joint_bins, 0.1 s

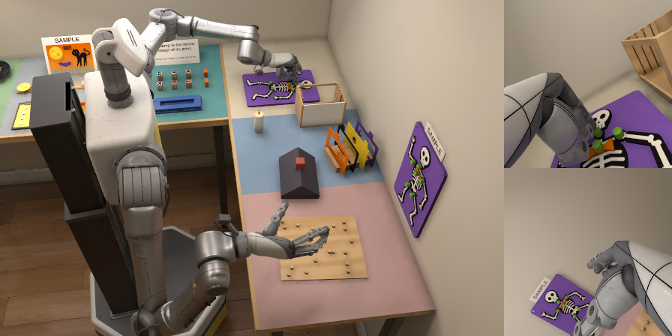R joints -9 26 54 144 -122 60 -93, 434 -403 295, 84 54 3, 54 -84 0, 104, tips 9 -10 133, 25 112 135, 7 113 135, -11 113 131. L joints 32 76 -38 94 -137 26 -134, 697 420 39, 44 -9 -90, -90 0 -44, 0, tips 22 -47 87, 19 -51 134, 6 -47 81, -11 -43 71. Torso joints 633. Base. Camera 148 -1020 1233, 16 64 -75, 97 -25 0

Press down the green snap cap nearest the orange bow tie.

128 128 128 128 128 128 128 255 128 128 128 128 128 128 128 128 128 128 128 128 127 129 129 129 127 128 129 0 128 128 128 128 128 128 128 128 128 128 128 128 128 128 128 128
